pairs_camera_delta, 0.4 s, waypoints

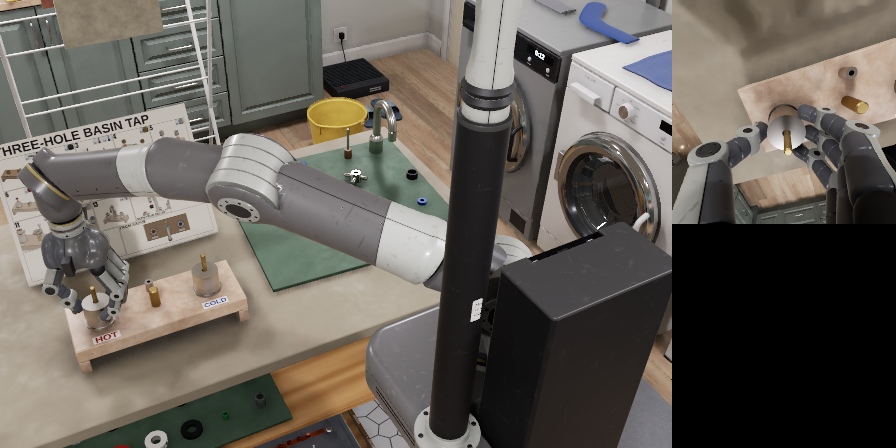R -449 143 1366, 3 78 62, 100 -8 5, 45, tips 0 -33 176, 30 25 177, 0 36 179, -30 25 177. Base. Camera 1054, -2 -79 -61

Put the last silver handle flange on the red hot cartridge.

position x=+0 y=+5 z=+4 rotation rx=+0.1 ry=-0.1 rz=+0.2 grip=-16 thumb thumb_x=+0 thumb_y=+4 thumb_z=-1 index index_x=+0 index_y=-1 index_z=+0 middle middle_x=+0 middle_y=-7 middle_z=-2 ring ring_x=+0 ring_y=+0 ring_z=+0 | base forward=+0 left=+0 turn_left=+0.0
